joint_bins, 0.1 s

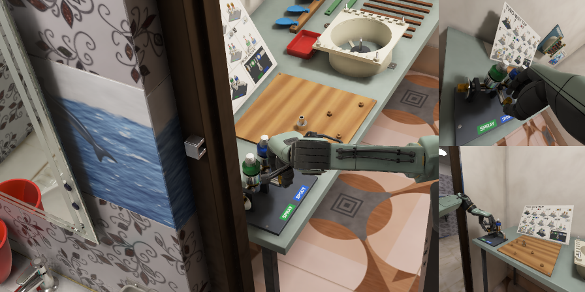R joints -105 0 106 -47 -94 73, 125 444 90, 16 7 -98, 90 39 18, 25, tips 20 34 149, 31 78 150, 9 78 150, -13 48 80. Torso joints 789. Camera -1084 283 1347, 71 18 -68, 15 -98 -10

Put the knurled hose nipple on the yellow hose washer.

128 129 133 128 124 124 54 128 128 128 128 128 128 128 128 128 128 128 128 128
